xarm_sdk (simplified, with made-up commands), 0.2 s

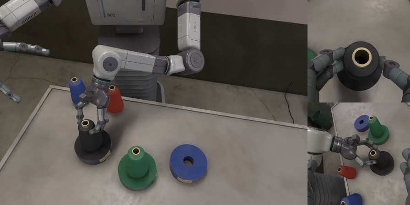R 615 -244 387, 11 78 -62, 80 -43 -41, 126, tips 0 -75 146, 12 74 147, -12 74 147. L 639 -128 166, 50 -34 -79, -57 -82 -1, 48, tips 0 37 145, 12 -27 147, -12 -29 147. Camera 1058 57 814, -62 6 -78, 5 100 3
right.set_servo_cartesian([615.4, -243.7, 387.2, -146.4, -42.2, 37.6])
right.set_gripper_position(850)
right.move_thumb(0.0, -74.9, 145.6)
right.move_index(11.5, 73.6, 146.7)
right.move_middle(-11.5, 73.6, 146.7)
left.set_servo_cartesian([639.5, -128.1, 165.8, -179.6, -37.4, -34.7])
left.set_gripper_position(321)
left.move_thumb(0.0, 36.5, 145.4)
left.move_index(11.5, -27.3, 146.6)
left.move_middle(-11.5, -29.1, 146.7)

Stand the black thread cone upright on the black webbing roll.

right.set_servo_cartesian([615.3, -243.9, 387.3, -146.5, -42.2, 37.7])
left.set_servo_cartesian([639.2, -127.9, 161.4, -179.4, -37.6, -34.9])
left.set_gripper_position(223)
left.move_thumb(0.0, 21.1, 142.6)
left.move_index(11.5, -17.7, 143.5)
left.move_middle(-11.5, -16.3, 143.3)
